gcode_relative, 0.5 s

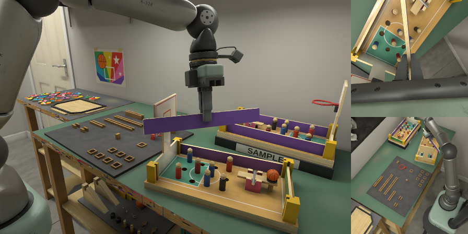R 413 -381 1046, -13 -18 -98, -57 -79 22, 5. Base. Camera -37 -621 1221, 76 56 -33, 60 -80 1

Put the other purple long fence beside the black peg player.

G91 G1 X-47.5 Y-55.1 Z-40.6 A-3.1 B2.2 C-37.5 S0.0
